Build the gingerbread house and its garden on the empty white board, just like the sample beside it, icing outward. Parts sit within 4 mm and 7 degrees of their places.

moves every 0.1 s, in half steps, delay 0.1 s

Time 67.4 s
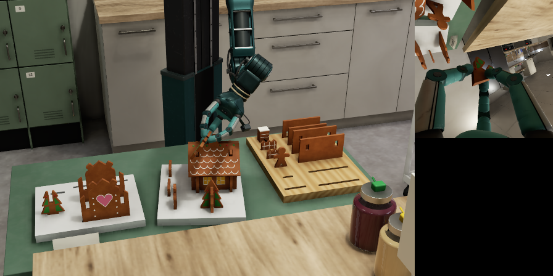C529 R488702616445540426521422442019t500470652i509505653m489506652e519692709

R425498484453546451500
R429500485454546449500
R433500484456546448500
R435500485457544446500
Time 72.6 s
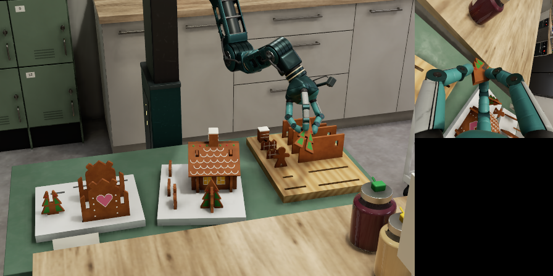C529 R557703629502562421413462468019t500470652i509505653m489506652e517686725

Rm508498496 B433500504
Rm509497496 B433500503
Ri491495495m509497496 B435500504
Rm508497496 B440500504
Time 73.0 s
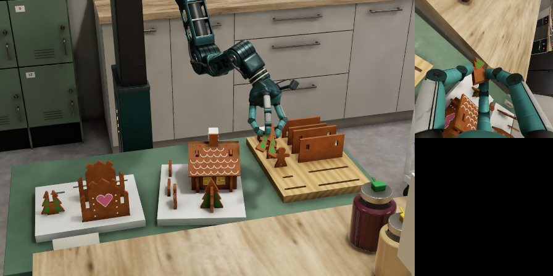C529 R527703622502562421413462468019t500470652i509505653m489506652e484686717

Rm509497496 B447499503
Rm509497496 B458499503
Rm509497496 B470499502
Rm509497496 B484499500
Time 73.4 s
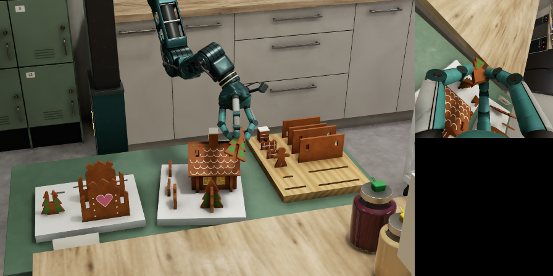C529 R510703618503562421413462467019t500470652i509505653m489506652e469686714

Rm509497496 B495499497
Rm509498496 B500499488
R506500502m509498496 B501499476
Rm509498496 B500499463
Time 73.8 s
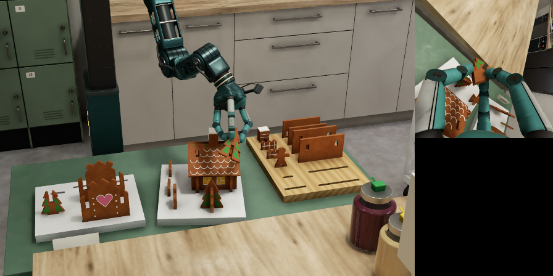C529 R506703616501562421413462469019t500470652i509505653m489506652e465686712

R492498497m509498496 B500499452
Rm509498496 B500499443
R497500498m509498496 B500499435
R500500500i490495495m509498496 B500499428
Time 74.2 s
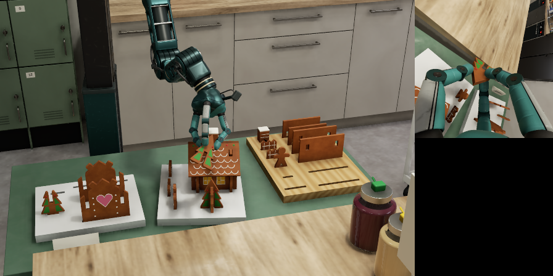C529 R487703607491562422410462481019t500470652i509505653m489506652e460686708

Rm509498496 B500499423
Rm509498496 B500499419
Rm509498496 B500499417
Rm509498496 B500499416
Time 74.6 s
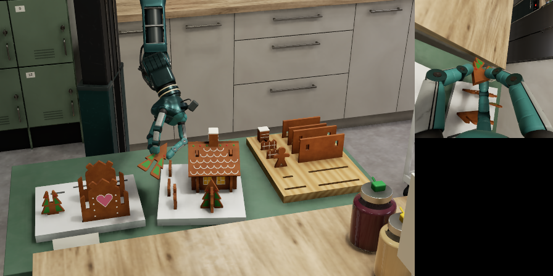C529 R450703596471562427408462504019t500470652i509505653m489506652e448686700

Rm509498496 B500499418
Rm509498496 B499499422
Rm509498496 B499499427
Rm509498496 B500499433
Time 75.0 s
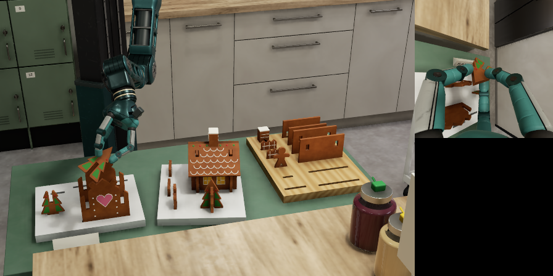C529 R415703595456562435411462524019t500470652i509505653m489506652e436686697

Rm509498496 B500499441
R502500500m509498496 B500499452
Rm509498496 B499499462
Rm509498496 B500499473
